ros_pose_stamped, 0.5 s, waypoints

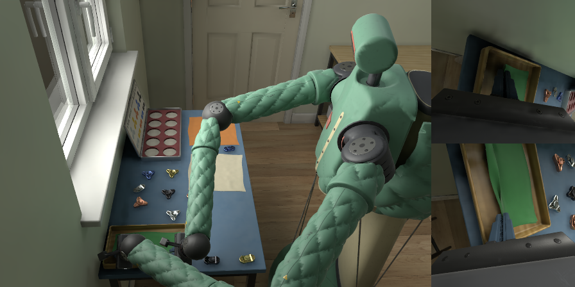R 675 357 26, 50 -37 -79, 17 -85 50, 3. L 870 397 28, 51 -36 -78, 17 -85 50, 3. Base. Camera 427 1175 1217, 10 -77 -63, -99 -14 2
right_pose: {position: {x: 0.6750, y: 0.3570, z: 0.0261}, orientation: {x: 0.933, y: 0.147, z: 0.230, w: 0.232}}
right_gripper: {position: 0.0029}
left_pose: {position: {x: 0.8703, y: 0.3971, z: 0.0283}, orientation: {x: 0.932, y: 0.149, z: 0.237, w: 0.232}}
left_gripper: {position: 0.0026}
base: {forward: 0.0000, left: 0.0000, turn_left: 0.000}

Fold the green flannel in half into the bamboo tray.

right_pose: {position: {x: 0.6740, y: 0.3584, z: 0.0279}, orientation: {x: 0.933, y: 0.147, z: 0.230, w: 0.233}}
right_gripper: {position: 0.0159}
left_pose: {position: {x: 0.8698, y: 0.3979, z: 0.0293}, orientation: {x: 0.931, y: 0.149, z: 0.238, w: 0.232}}
left_gripper: {position: 0.0156}
